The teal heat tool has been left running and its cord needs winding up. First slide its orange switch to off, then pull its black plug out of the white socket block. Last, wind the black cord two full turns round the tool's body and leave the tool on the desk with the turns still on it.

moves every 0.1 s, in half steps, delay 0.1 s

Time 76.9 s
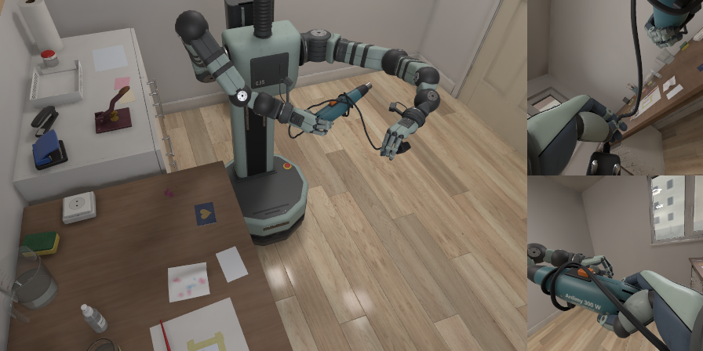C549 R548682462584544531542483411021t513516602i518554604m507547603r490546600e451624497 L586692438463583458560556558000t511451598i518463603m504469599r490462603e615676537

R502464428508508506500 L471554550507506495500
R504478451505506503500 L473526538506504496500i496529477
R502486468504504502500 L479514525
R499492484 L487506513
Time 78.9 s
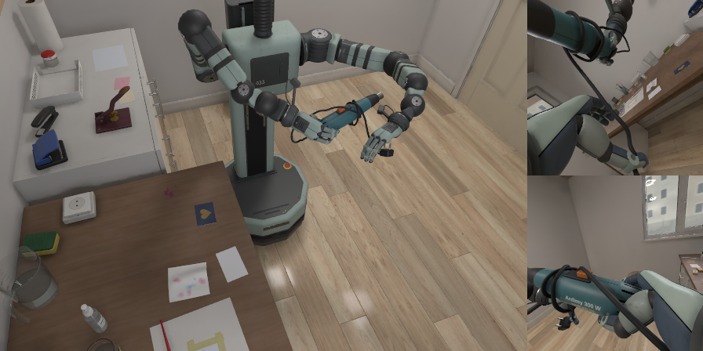C549 R549677447582549529538490408021t511516602i518554604m507547603r490546600e453624497 L580702448464586464564551558067t518508601i518428606m503428605r489428602e620683546

Lt499494499
Lt499498499
Lt498502500
Lt497505500
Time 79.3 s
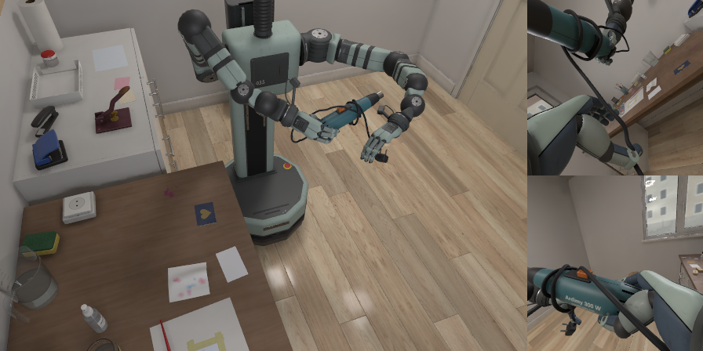C549 R549676447583548528538489408021t511516602i518554604m507547603r490546600e453624497 L580702448464586464564551558058t519498601i518428606m503428605r489428602e620683546

hold
hold
R495494502 Lt496504499
hold
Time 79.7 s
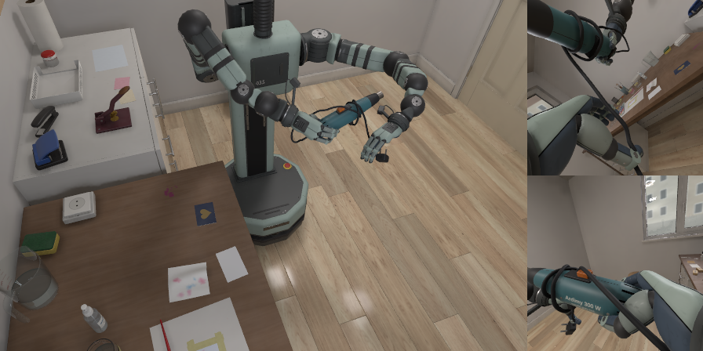C549 R549677447583549528538489408021t511516602i518554604m507547603r490546600e453624497 L580702448464586464564551558059t518500601i518428606m503428605r489428602e620683546

Lt495503499
Lt495503500
Lt495502500
Lt495502499
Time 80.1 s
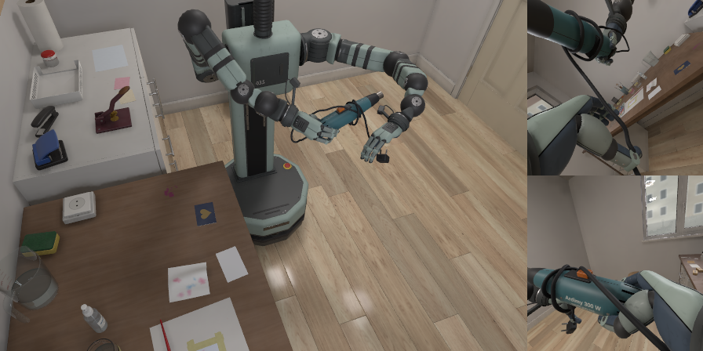C549 R549676447583549528538489408021t511516602i518554604m507547603r490546600e453624497 L580702448464586464564551558059t516500602i518428606m503428605r489428602e620683546

Lt495502499
hold
Lt496502499
hold
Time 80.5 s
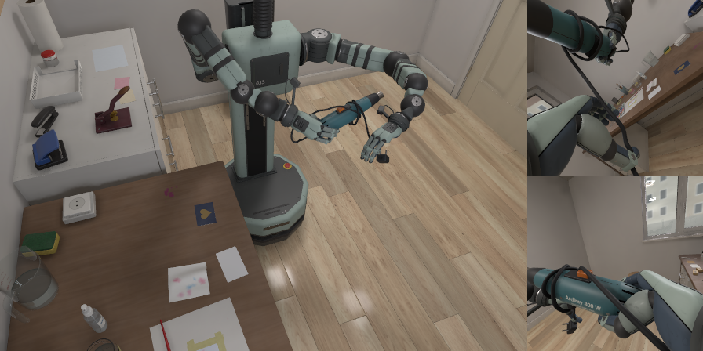C549 R549676447583549528538489408021t511516602i518554604m507547603r490546600e453624497 L580702448464586464564551558058t513498602i518428606m503428605r489428602e620683546

hold
Lt497502500
Lt497506499i500496499m500497500r500496500
R491486500 L498510499504500496500t497511499i500493499m500493500r500493500
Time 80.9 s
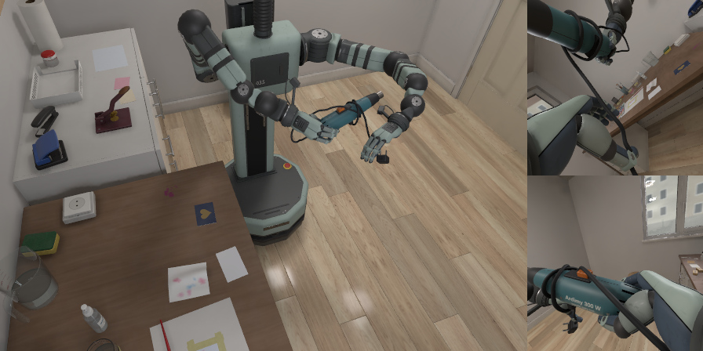C549 R549676447583548528538489408021t511516602i518554604m507547603r490546600e453624497 L580702448464586464564551558057t512497602i518428606m503428605r489428602e620683546

R487476498 L496516496509500491500t498515499i500490500m500490501r500490500
R486466497 L495520493511500487500t498515499i500489500m500489500r500489500
R483460498 L495526491514500485500t499515498i500489499m500489500r500491500
R483458498 L495528491514500485500t500511498r500492500
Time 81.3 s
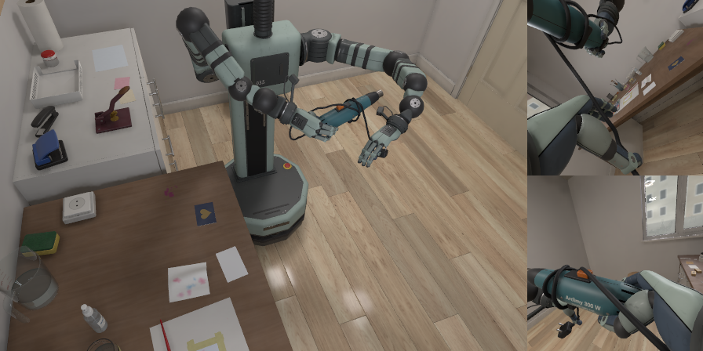C549 R547673446582549528538490408021t511516602i518554605m507547603r490547600e452623498 L580705446470590469567543561078t511506602i518416605m503417606r489416602e618681543

R481456497 L495526491514500485500t501507498m500495500
R481464497 L496522489514500485500t501501500
R485468499 L494518490514500485500t501497502
R487472500 L494518490512500484500t501496503
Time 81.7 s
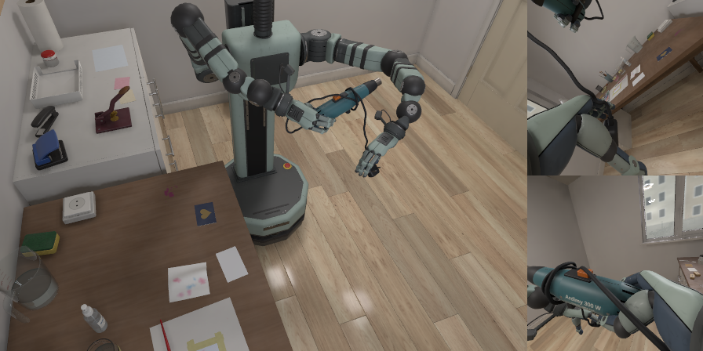C549 R544665446583547528538489408021t511516602i518554605m507547603r490546600e448621501 L579711444480596480571528565081t512515601i518410604m503410605r489410602e614677536

R487474500 L495516493511498487500
R491484500 L496508498506498492500
L497502501
hold
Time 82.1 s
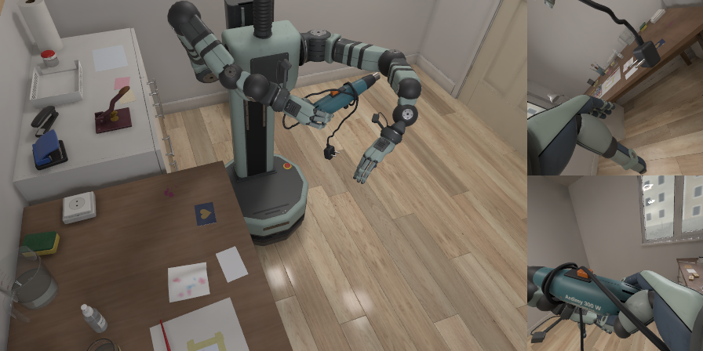C549 R542661445583547528538489408021t511516602i518554605m507547603r490546600e446620502 L579714443488598486572518567081t513511603i518411604m503410605r489410602e610674531

hold
R498496504
hold
L498496504
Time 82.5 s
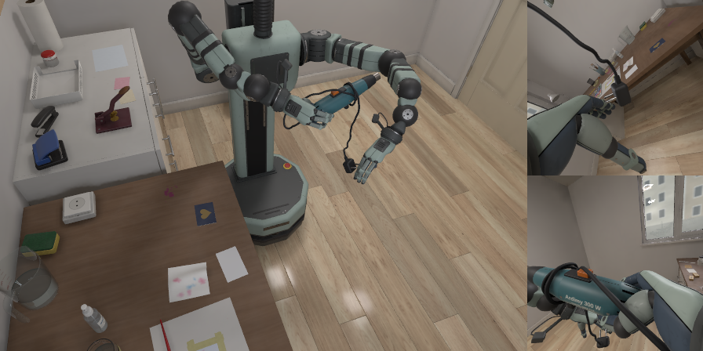C549 R543661445583547529538489408021t511516602i518554605m507547603r490546600e446620502 L579714443488598486572518567081t513511603i518411604m503410605r489410602e610674531

hold
hold
hold
hold
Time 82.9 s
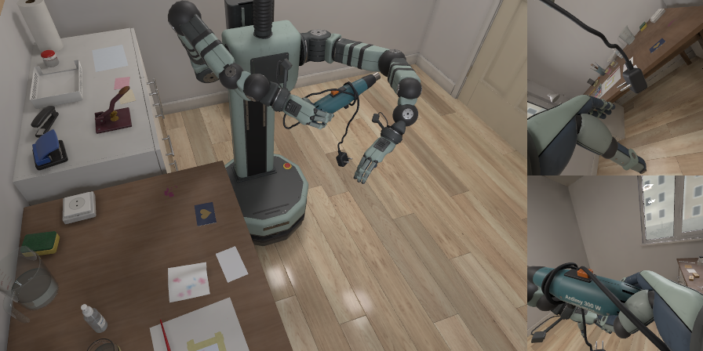C549 R543661445583547529538489408021t511516602i518554605m507547603r490546600e446620502 L579714443488598486572519567081t513511603i518411604m503410605r489410602e610673531

hold
hold
hold
hold
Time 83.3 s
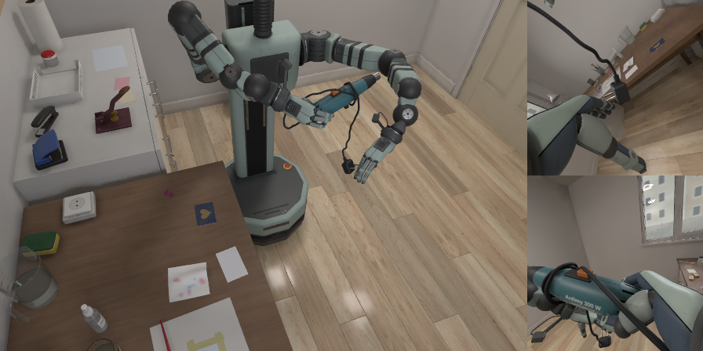C549 R543661445583547529538489408021t511516602i518554605m507547603r490546600e446620502 L579714443488598486572519567081t513511603i518411604m503410605r489410602e610673531

hold
hold
hold
hold
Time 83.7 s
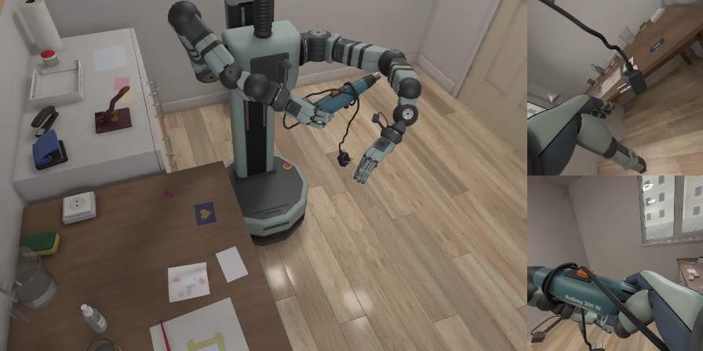C549 R543661445583547529538489408021t511516602i518554605m507547603r490546600e446620502 L579714443488598486572519567081t513511603i518411604m503410605r489410602e610673531

hold
hold
hold
hold
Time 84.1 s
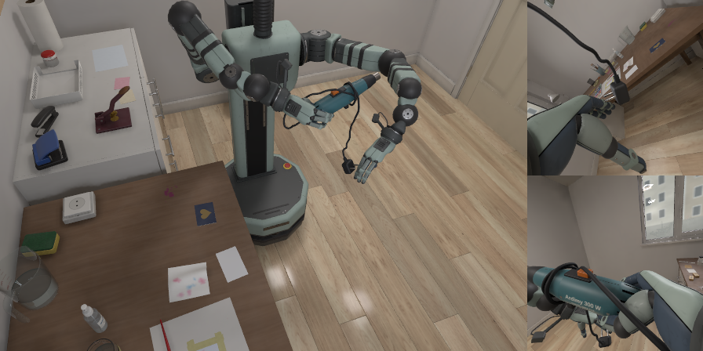C549 R543661445583547529538489408021t511516602i518554605m507547603r490546600e446620502 L579714443488598486572519567081t513511603i518411604m503410605r489410602e610673531

hold
hold
hold
hold
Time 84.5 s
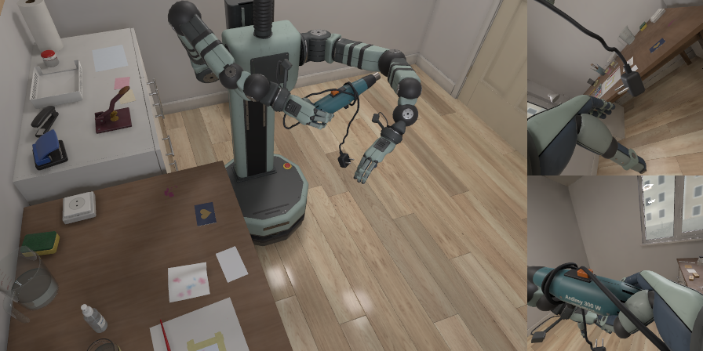C549 R543661445583547529538489408021t511516602i518554605m507547603r490546600e446620502 L579714443488598486572519567081t513511603i518411604m503410605r489410602e610673531

hold
hold
hold
hold
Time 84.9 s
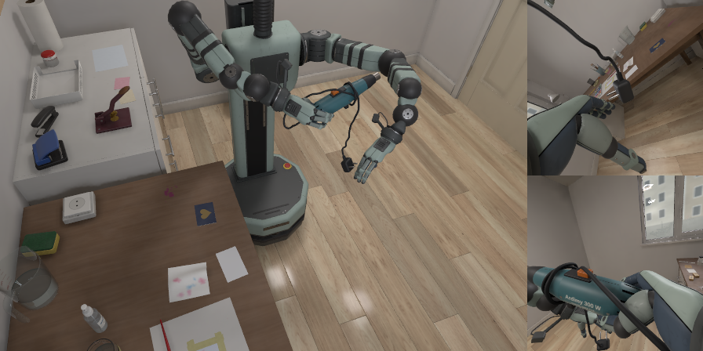C549 R543661445583547529538489408021t511516602i518554605m507547603r490546600e446620502 L579714443488598486572519567081t513511603i518411604m503410605r489410602e610673531

hold
hold
hold
hold
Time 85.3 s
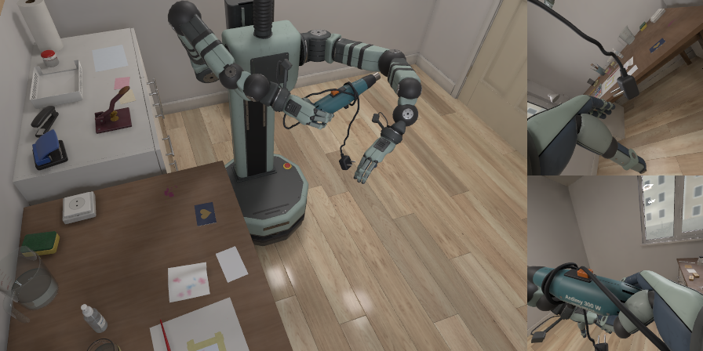C549 R543661445583547529538489408021t511516602i518554605m507547603r490546600e446620502 L579714443488598486572519567081t513511603i518411604m503410605r489410602e610673531

hold
hold
hold
hold
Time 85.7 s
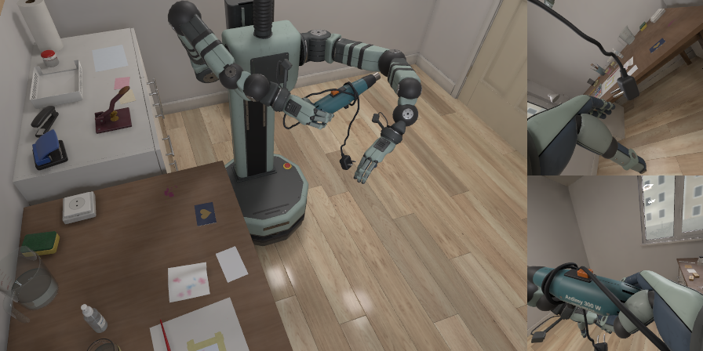C549 R543661445583547529538489408021t511516602i518554605m507547603r490546600e446620502 L579714443488598486572519567081t513511603i518411604m503410605r489410602e610673531

hold
hold
hold
hold
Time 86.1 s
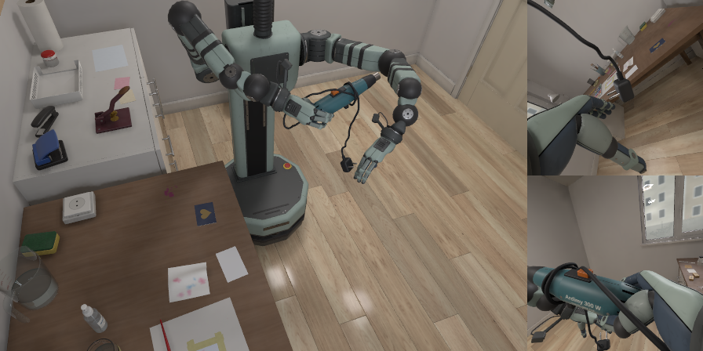C549 R543661445583547529538489408021t511516602i518554605m507547603r490546600e446620502 L579714443488598486572519567081t513511603i518411604m503410605r489410602e610673531

hold
hold
hold
hold
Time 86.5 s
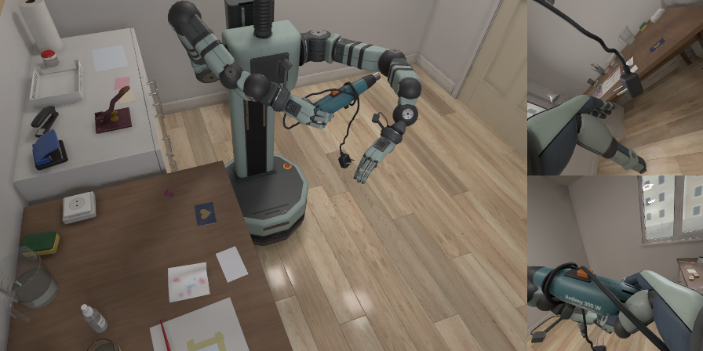C549 R543661445583547529538489408021t511516602i518554605m507547603r490546600e446620502 L579714443488598486572519567081t513511603i518411604m503410605r489410602e610673531

hold
hold
hold
hold
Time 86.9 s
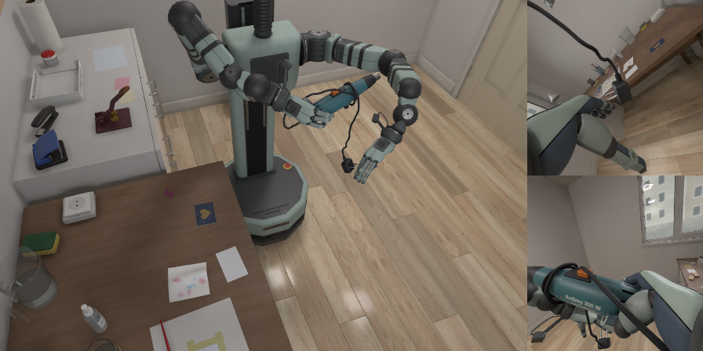C549 R543661445583547529538489408021t511516602i518554605m507547603r490546600e446620502 L579714443488598486572519567081t513511603i518411604m503410605r489410602e610673531

hold
hold
hold
hold
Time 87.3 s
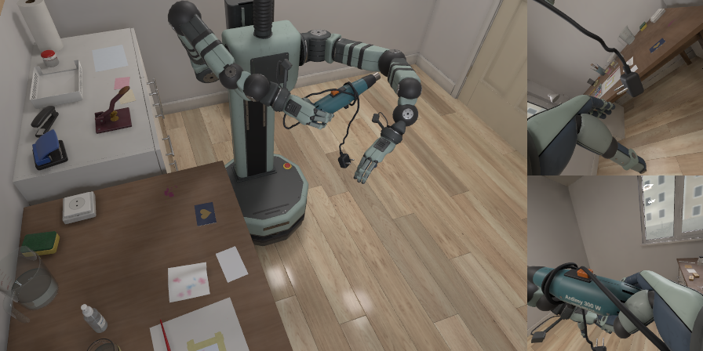C549 R543661445583547529538489408021t511516602i518554605m507547603r490546600e446620502 L579714443488598486572519567081t513511603i518411604m503410605r489410602e610673531

hold
hold
hold
hold
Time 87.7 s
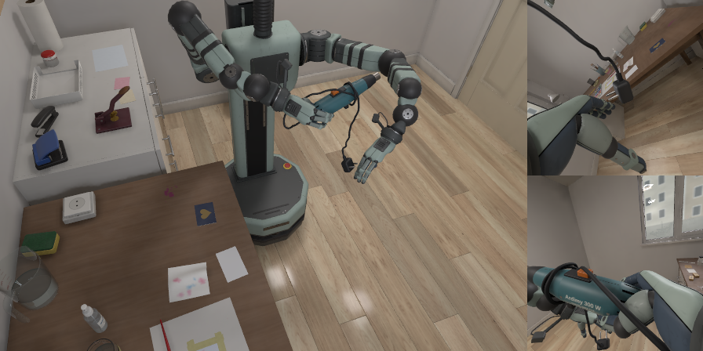C549 R543661445583547529538489408021t511516602i518554605m507547603r490546600e446620502 L579714443488598486572519567081t513511603i518411604m503410605r489410602e610673531

hold
hold
hold
hold
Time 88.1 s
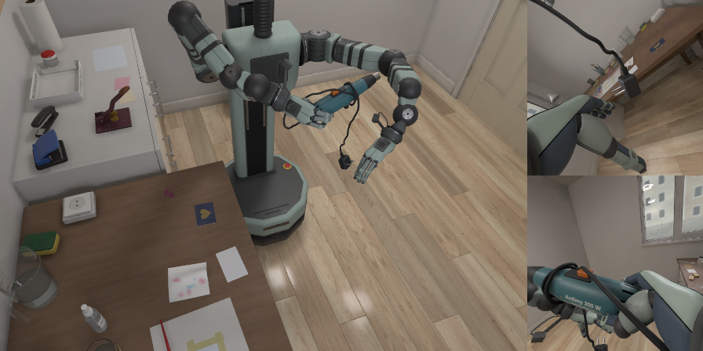C549 R543661445583547529538489408021t511516602i518554605m507547603r490546600e446620502 L579714443488598486572519567081t513511603i518411604m503410605r489410602e610673531

hold
hold
hold
hold
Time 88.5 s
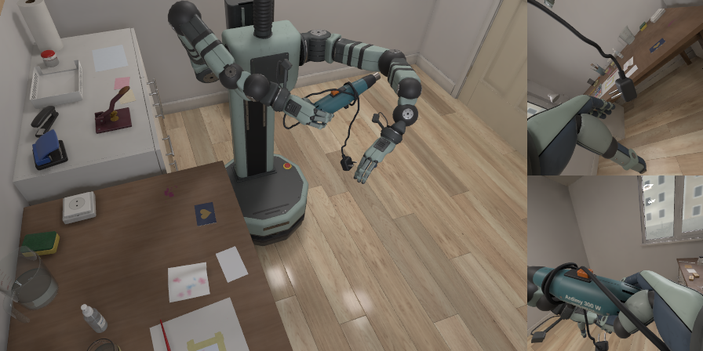C549 R543661445583547529538489408021t511516602i518554605m507547603r490546600e446620502 L579714443488598486572519567081t513511603i518411604m503410605r489410602e610673531

hold
hold
hold
hold
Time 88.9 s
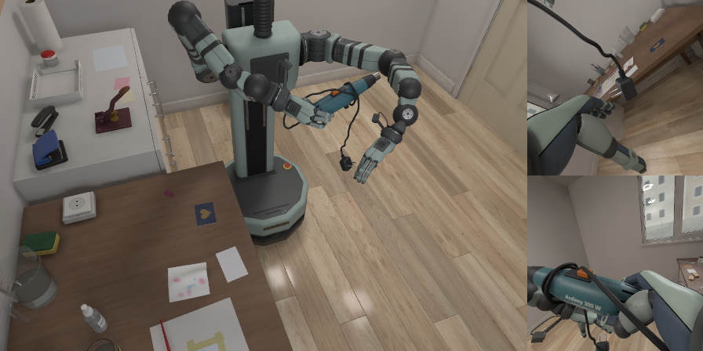C549 R543661445583547529538489408021t511516602i518554605m507547603r490546600e446620502 L579714443488598486572519567081t513511603i518411604m503410605r489410602e610673531

hold
hold
hold
hold
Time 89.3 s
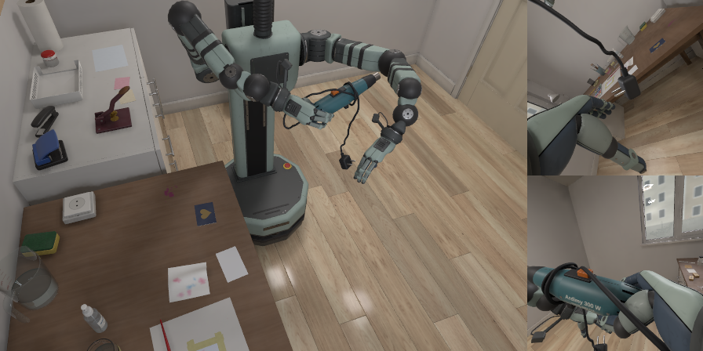C549 R543661445583547529538489408021t511516602i518554605m507547603r490546600e446620502 L579714443488598486572519567081t513511603i518411604m503410605r489410602e610673531

hold
hold
hold
hold
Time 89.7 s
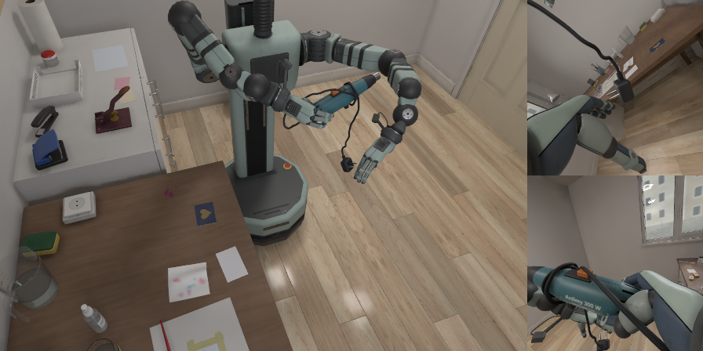C549 R543661445583547529538489408021t511516602i518554605m507547603r490546600e446620502 L579714443488598486572519567081t513511603i518411604m503410605r489410602e610673531

hold
hold
hold
hold
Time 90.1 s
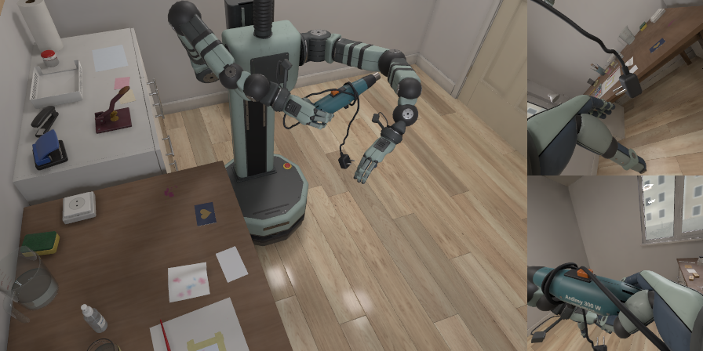C549 R543661445583547529538489408021t511516602i518554605m507547603r490546600e446620502 L579714443488598486572519567081t513511603i518411604m503410605r489410602e610673531

hold
hold
hold
hold
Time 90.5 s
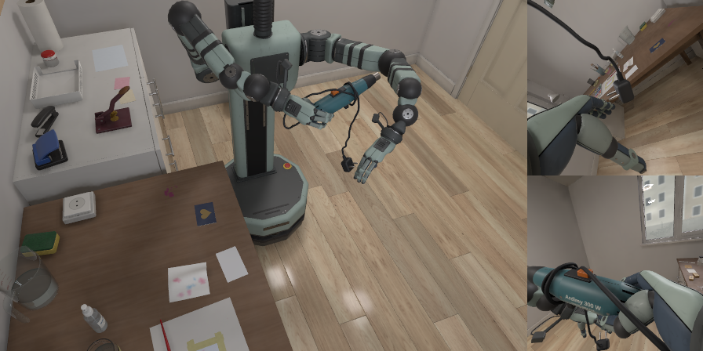C549 R543661445583547529538489408021t511516602i518554605m507547603r490546600e446620502 L579714443488598486572519567081t513511603i518411604m503410605r489410602e610673531

hold
hold
hold
hold
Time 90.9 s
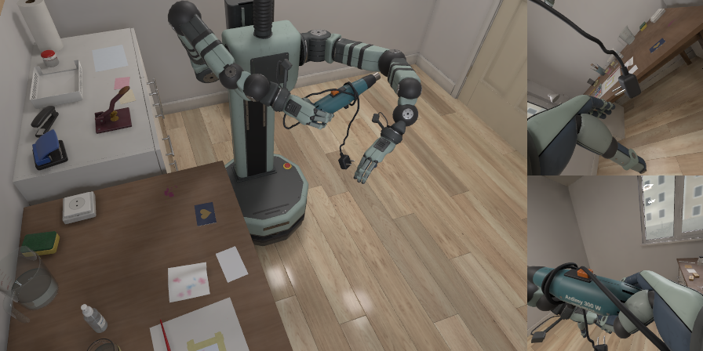C549 R543661445583547529538489408021t511516602i518554605m507547603r490546600e446620502 L579714443488598486572519567081t513511603i518411604m503410605r489410602e610673531

hold
hold
hold
hold
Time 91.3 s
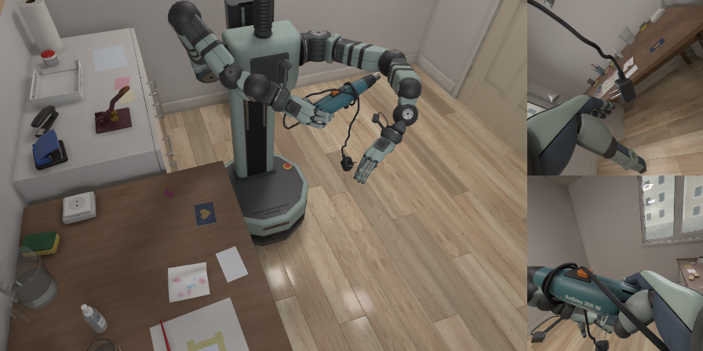C549 R543661445583547529538489408021t511516602i518554605m507547603r490546600e446620502 L579714443488598486572519567081t513511603i518411604m503410605r489410602e610673531

hold
hold
hold
hold
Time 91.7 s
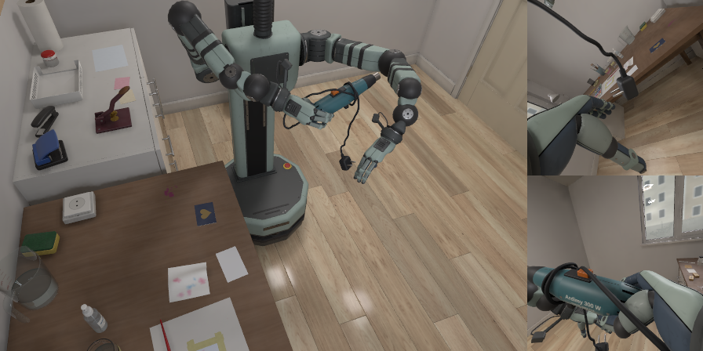C549 R543661445583547529538489408021t511516602i518554605m507547603r490546600e446620502 L579714443488598486572519567081t513511603i518411604m503410605r489410602e610673531

hold
hold
hold
hold
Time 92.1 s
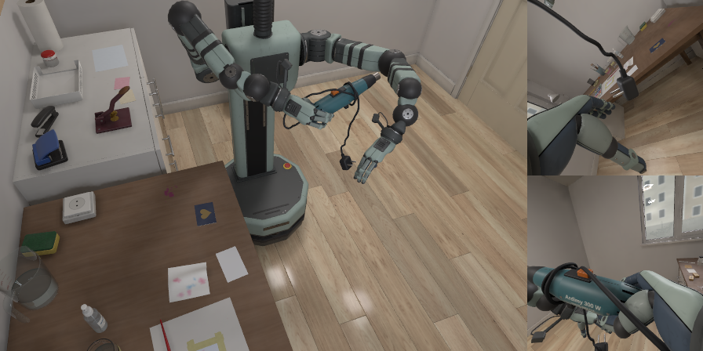C549 R543661445583547529538489408021t511516602i518554605m507547603r490546600e446620502 L579714443488598486572519567081t513511603i518411604m503410605r489410602e610673531

hold
hold
hold
hold
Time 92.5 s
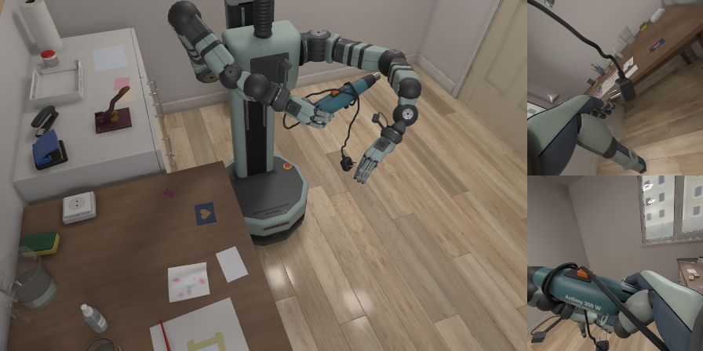C549 R543661445583547529538489408021t511516602i518554605m507547603r490546600e446620502 L579714443488598486572519567081t513511603i518411604m503410605r489410602e610673531

hold
hold
hold
hold
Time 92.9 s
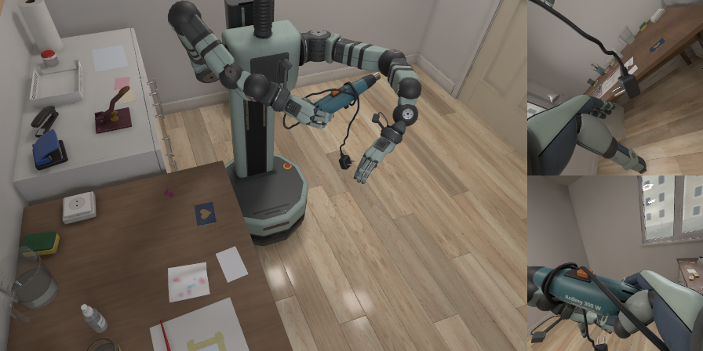C549 R543661445583547529538489408021t511516602i518554605m507547603r490546600e446620502 L579714443488598486572519567081t513511603i518411604m503410605r489410602e610673531

hold
hold
hold
hold
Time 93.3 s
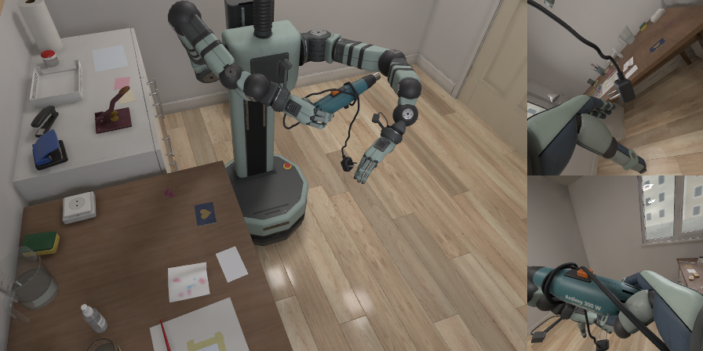C549 R543661445583547529538489408021t511516602i518554605m507547603r490546600e446620502 L579714443488598486572519567081t513511603i518411604m503410605r489410602e610673531

hold
hold
R488500496500502500500 L502498505
R477504489500506500500e500500500 L505496507
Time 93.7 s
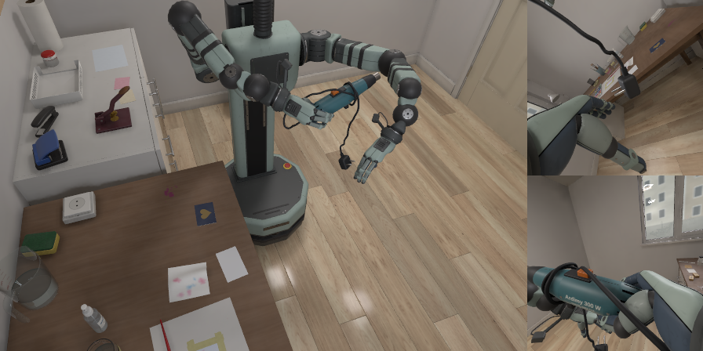C549 R542661445583547528537489408021t511516602i518554605m507547603r490546600e446620502 L579714443488598486572519567081t513511603i518411604m503410605r489410602e610673531

R459510475502514501500e492500503 L513492513
R442516465502520501500 L521490517
R420522450501526503500 L527488522
R405526440503532504500 L531486524e506500510
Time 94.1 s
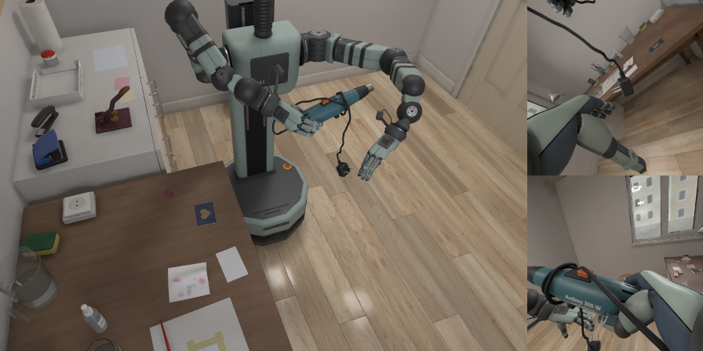C549 R534664439585548520528490404021t511516602i518554605m507547603r490546600e444620504 L583713445488598486572519567081t513511603i518411604m503410605r489410602e611673533

R397530434503536504500 L536484527e507496512
R399530434503534504500 L538484527e507494512
R399530434500534504500 L538482527e505490512
R399530434500534504500 L538486527e505490512
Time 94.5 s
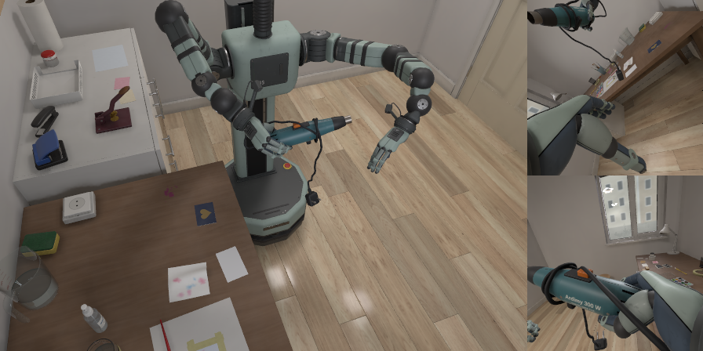C549 R510672422585552496500492400021t511516602i518554605m507547603r490546600e436621504 L592709451488598485572519567081t513511603i518411604m503410605r489410602e614672538

R400530435502534505500 L539486526e504486511
R398530432503536504500 L538484527
R400530435501536503500 L538484527
R401530438500536504500 L536486527
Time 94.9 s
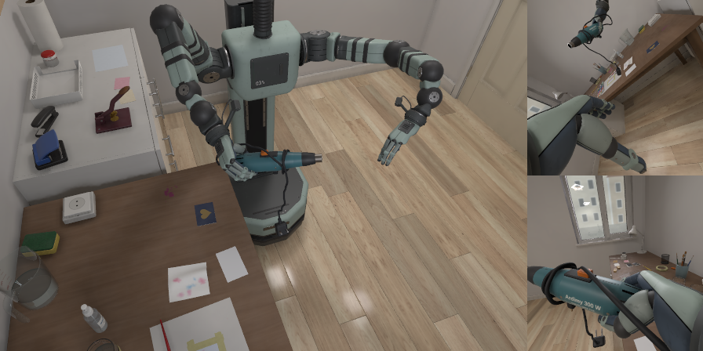C549 R491679408581555478478493403021t511516602i518554605m507547603r490546600e433623503 L599707455488598485572519567081t513511603i518411604m503410605r489410602e616670540

R399526446500534504500 L532486525e500480509
R396522458501532503500 L529488523e499480506
R393516481502530501500 L519490516
R387510498501530503500 L512494512
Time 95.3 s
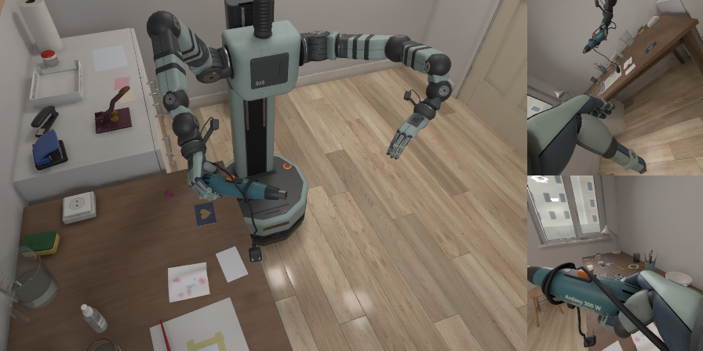C549 R470685397571558461456493410021t511516602i518554605m507547603r490546600e431626500 L607704459488598486572518567081t513511603i518411604m503410605r489410602e617667544

R387506516501528503500
R387504529500526500500
R385502535500526500500
R385502535500524500500e472494533 L499498502
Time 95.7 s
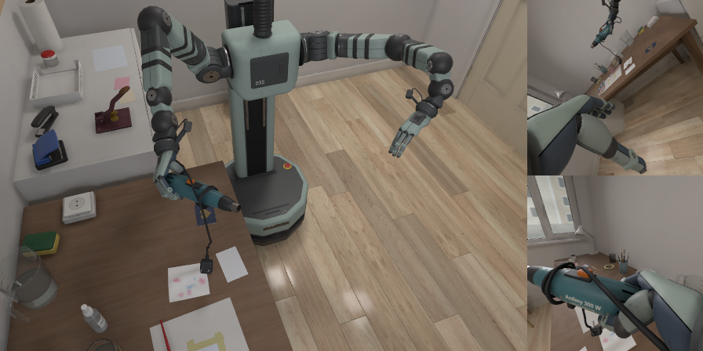C549 R445687400561559448439493421021t511516602i518554605m507547603r490546600e424625505 L608704460488598485572519567081t513511603i518411604m503410605r489410602e617666544

R388502534502524501500e505486522
R388502532502526501500e534480508
R388500532500526500500e548482493
R390502533500524500500e550492480
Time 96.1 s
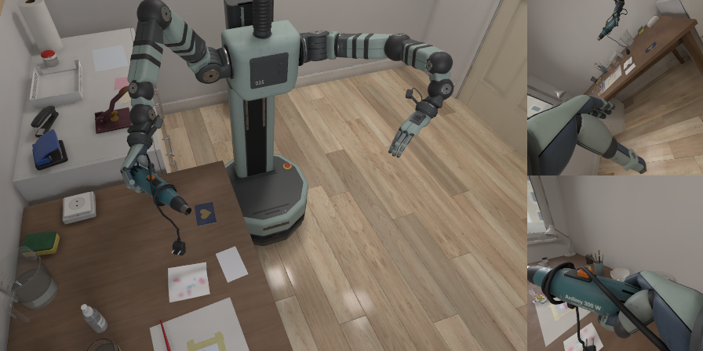C549 R421688406550561438426494434021t511516602i518554605m507547603r490546600e423622510 L607704460488598486572518567081t513511603i518411604m503410605r489410602e617666544

R388502534500524500500e546502469
R386502533500526500500e542510460
R387502531501526503500e517514466
R389502530501526503500e487516480
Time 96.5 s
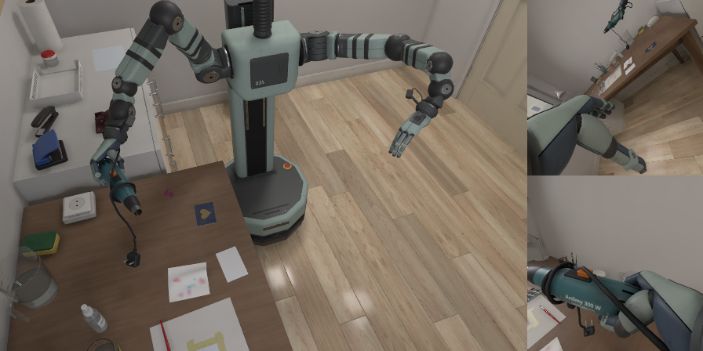C549 R394690413536562430414493450021t511516602i518554605m507547603r490546600e433622504 L607704460488598486572518567081t513511603i518411604m503410605r489410602e617666544

R394504530500526500500e469516491
R402510527500524500500e467520490
R423518516500520500500
R444526506500518500500
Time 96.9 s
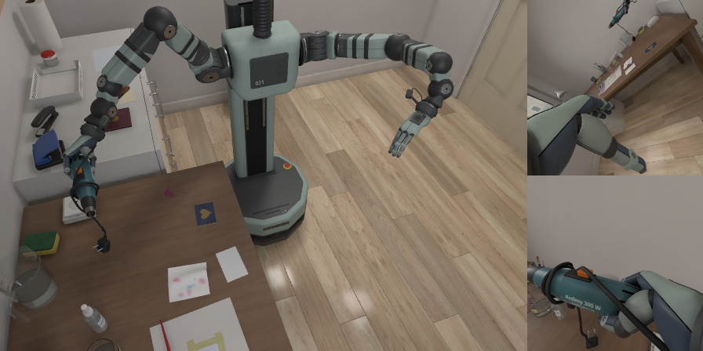C549 R374692418524563426407493464021t511516602i518554605m507547603r490546600e429624503 L607704460488598485572518567081t513511603i518411604m503410605r489410602e617666544

R463530498497516501500
R474532498497516501500
R494530504498512499500
R514530507498508499500
